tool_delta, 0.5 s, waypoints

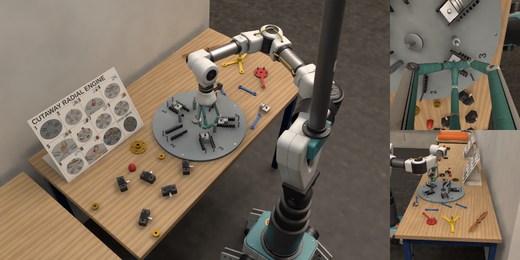R 44 1261 1111, 3 100 -9, 27 -9 -96, 0, tips 0 -7 196, 5 2 196, -5 2 196. Base. Camera 1346, 0 76 65, 100 1 0

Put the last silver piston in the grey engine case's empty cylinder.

R626470451504498523515t500493503i508505503m493504504 B500500500
